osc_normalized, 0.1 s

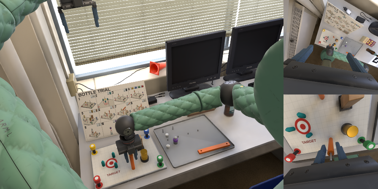R 682 70 825, 0 0 -100, -14 -99 0, 31. L 898 106 1414, 0 0 -100, 0 -100 0, 110. Base. Camera 67 251 1585, 77 -34 -54, -46 -88 -10

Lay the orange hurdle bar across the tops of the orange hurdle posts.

[0.003, -0.001, 0.019, 0.000, 0.000, 0.000, 0.43, 0.000, 0.000, 0.000, 0.000, 0.000, 0.000, -1.00, 0.000, 0.000, 0.000]
